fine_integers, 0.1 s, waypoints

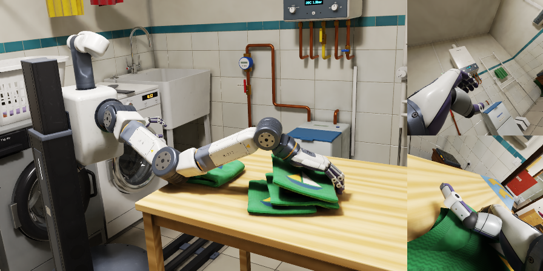R 307 -901 812, 13 -13 -98, 71 -68 18, 40, tips 117 39 41, 20 94 126, 4 94 125, -12 94 121, -29 99 105. L 457 141 761, 85 -34 -41, -38 15 -91, 40, tips 15 -19 124, 21 -75 125, 4 -74 125, -13 -75 121, -27 -77 109. Base. Camera -594 -1581 1314, 58 77 -28, 78 -62 -7
30713,-90145,81230,27361,11589,997,3956,11669,3938,4095,2002,9407,12598,413,9380,12512,-1221,9386,12149,-2895,9907,10489,45726,14086,76145,-12464,18427,-11914,4004,1482,-1935,12444,2091,-7469,12543,405,-7410,12513,-1283,-7481,12134,-2732,-7663,10945,0,0,0

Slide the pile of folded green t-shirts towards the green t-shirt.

30713,-90145,81630,27333,11797,1010,4088,11571,3874,4258,2143,9356,12519,408,9405,12561,-1228,9428,12148,-2843,9998,10492,45729,14082,76237,-12463,18427,-11913,4063,1468,-1782,12397,2083,-7403,12524,410,-7460,12518,-1280,-7487,12130,-2785,-7622,10922,-11,-5,-10
